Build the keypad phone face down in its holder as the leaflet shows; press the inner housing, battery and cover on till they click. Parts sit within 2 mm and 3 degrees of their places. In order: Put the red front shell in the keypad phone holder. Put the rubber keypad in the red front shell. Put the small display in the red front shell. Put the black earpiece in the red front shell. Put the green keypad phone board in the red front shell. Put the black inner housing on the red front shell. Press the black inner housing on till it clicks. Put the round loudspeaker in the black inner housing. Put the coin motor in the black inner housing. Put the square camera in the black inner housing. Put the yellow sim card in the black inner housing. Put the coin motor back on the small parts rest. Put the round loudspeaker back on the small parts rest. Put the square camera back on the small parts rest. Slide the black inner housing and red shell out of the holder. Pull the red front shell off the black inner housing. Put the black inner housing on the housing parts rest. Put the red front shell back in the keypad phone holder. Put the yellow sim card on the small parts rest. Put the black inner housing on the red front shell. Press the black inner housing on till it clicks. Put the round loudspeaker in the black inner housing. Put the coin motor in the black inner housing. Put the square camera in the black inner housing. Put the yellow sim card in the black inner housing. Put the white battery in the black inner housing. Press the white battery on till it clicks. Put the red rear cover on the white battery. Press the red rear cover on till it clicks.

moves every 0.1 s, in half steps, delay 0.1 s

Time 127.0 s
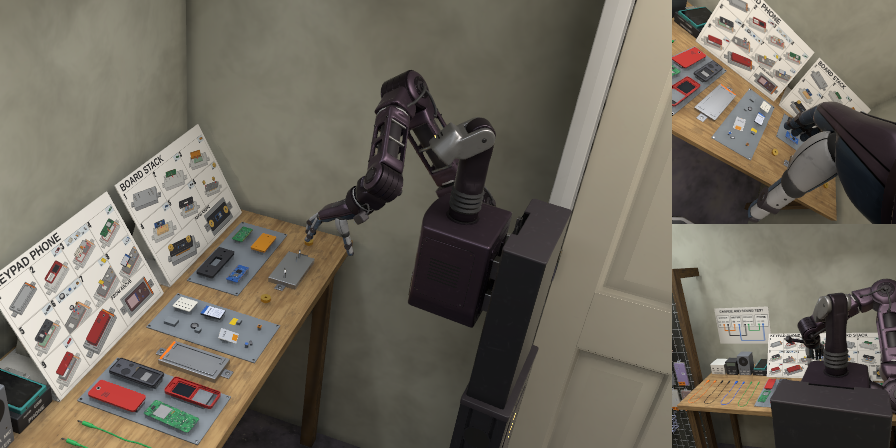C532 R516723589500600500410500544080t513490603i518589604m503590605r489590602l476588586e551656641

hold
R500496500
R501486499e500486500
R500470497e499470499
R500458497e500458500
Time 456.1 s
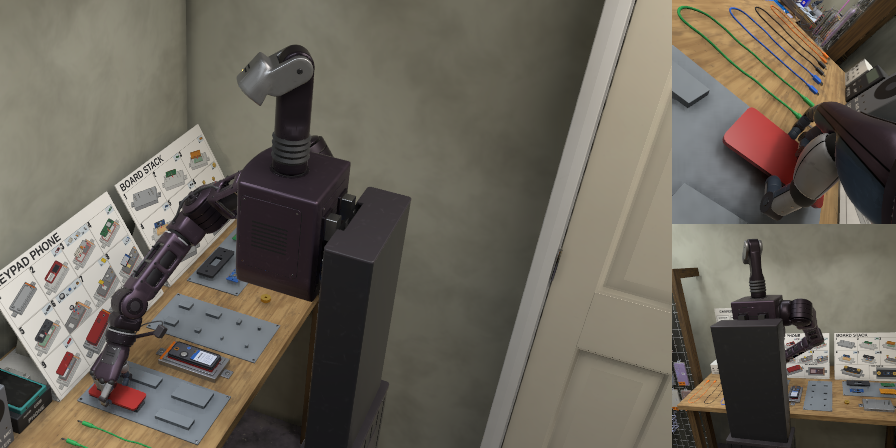C532 R409802546505600498467500406030t513510592i513568592m505537555r492534550l482533545e446718611

R525470523m500501499r500501499l500501499
R541476536
R558484550
R567492560
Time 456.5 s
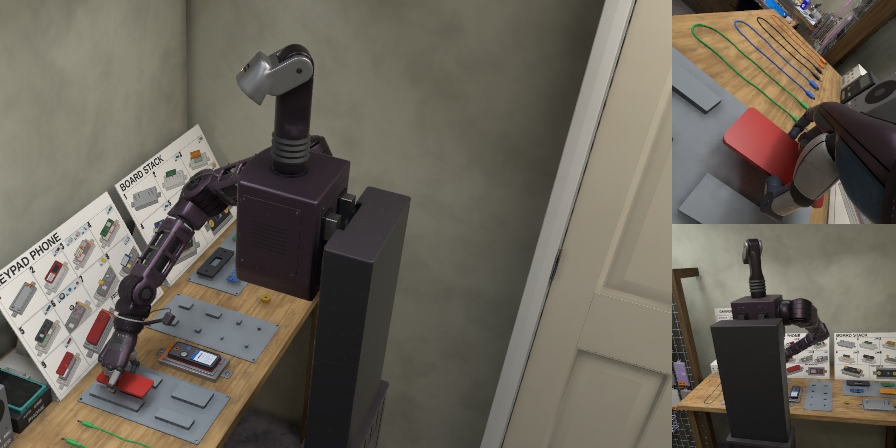C532 R415796552504600499467500406031t513510592i513568592m505538554r492535549l482535544e450713622

R573498566
R573500566
R572500564
R570500560
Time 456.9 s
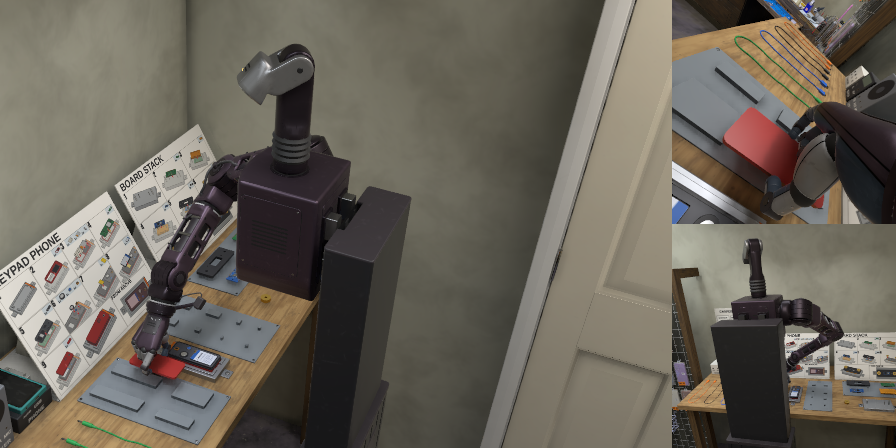C532 R431796567504600498467500406031t513510592i513568592m505538554r492535549l482535544e463711637

R563500553
R551500543
R534506529
R517512514
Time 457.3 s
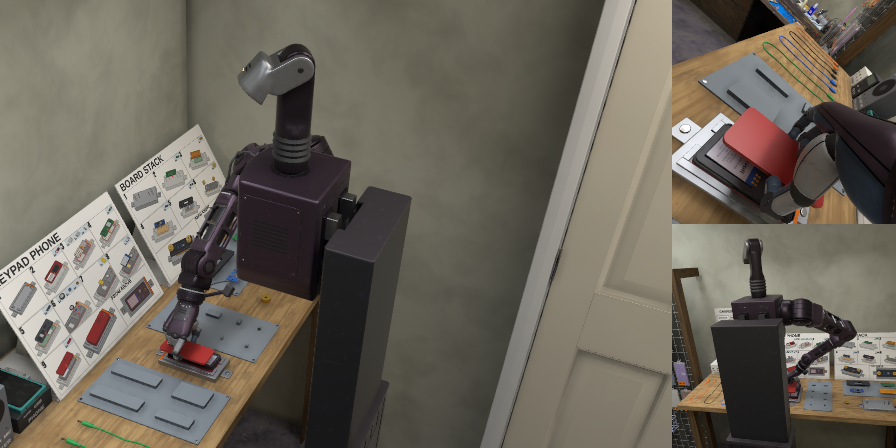C532 R443796578504600498467500406031t513510592i513568592m505538554r492535549l482535544e472708644

R507512504
hold
hold
hold
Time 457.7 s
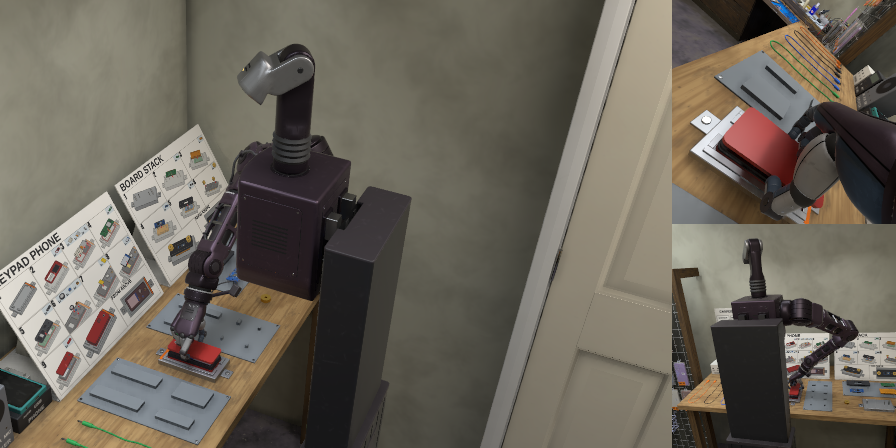C532 R445798580505600498467500406031t513510592i513568592m505538554r492535549l482535544e472708644

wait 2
R500506497499500499500
R500514497496500499500
R500514497e492504494
R499512499e503510497
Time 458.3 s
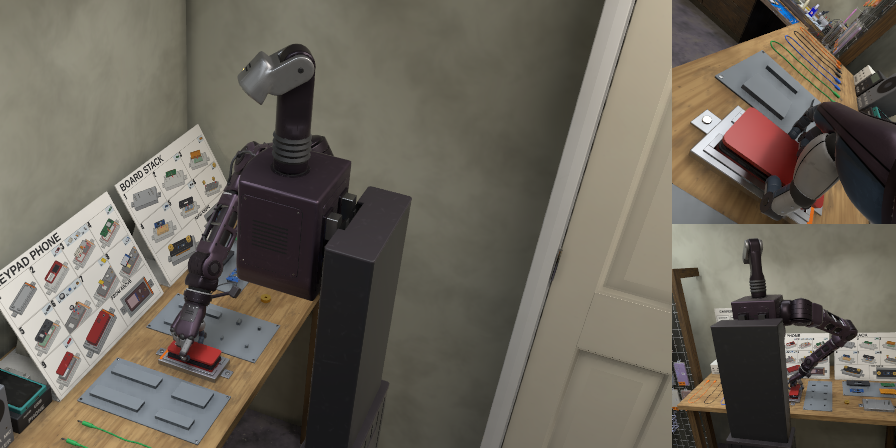C532 R445799579505600497467499406031t513510592i513568592m505538554r492535549l482535544e470708643

R501510499e507510499
R501506499e507508499
hold
R500500497
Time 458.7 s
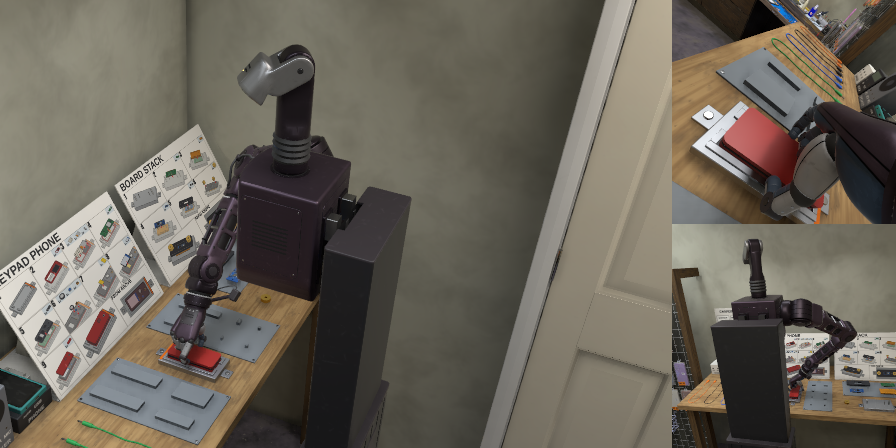C532 R445801579505600496467498406031t513510592i513568592m505538554r492535549l482535544e471710642

hold
R500500497
Rt500503500i501497499
Rt500501500i500499500
Rt500499501i500501500
Rt501497503i499503502
hold
